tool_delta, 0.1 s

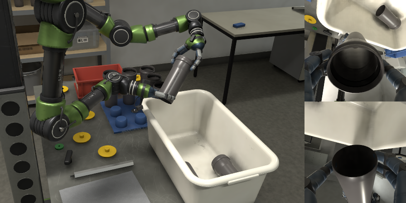R 85 724 1293, 81 43 41, -55 30 78, 67, tips 0 -43 145, 12 41 147, -12 42 147. L 160 616 1386, -46 68 -57, 74 -6 -67, 83, tips 0 51 146, 12 -50 147, -12 -49 146. Base. Camera 1038, 2 50 86, 100 -4 0

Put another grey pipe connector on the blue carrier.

R500500500500500500485t500529494i500476496m500475496 L500500500500500500458t500472496i500521499m500522498 B500500500
